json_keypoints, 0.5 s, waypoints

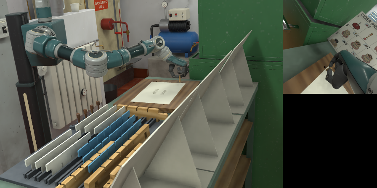R 725 -55 49, 5 3 -100, 99 16 6, 0, tips 17 36 106, 19 55 108, 7 45 64, -10 41 58, -22 41 52. Base. Camera 723 -1660 551, -12 93 -34, 99 10 -7
{"arm": {"points": [718.6, -57.9, 169.3, 715.2, -56.3, 48.9, 734.9, -53.1, 50.1], "thumb": [17.5, 36.0, 106.2], "index": [19.1, 54.6, 108.2], "middle": [6.8, 44.5, 64.5], "ring": [-10.4, 41.3, 57.9], "little": [-21.7, 40.6, 52.2]}, "base": [0.0, 0.0, 0.000]}

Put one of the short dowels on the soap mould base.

{"arm": {"points": [728.2, -49.5, 165.7, 726.0, -46.9, 45.3, 745.7, -43.8, 46.7], "thumb": [17.8, 39.6, 105.0], "index": [19.5, 50.6, 105.9], "middle": [6.8, 44.5, 64.4], "ring": [-10.6, 41.5, 57.7], "little": [-21.3, 40.5, 52.7]}}
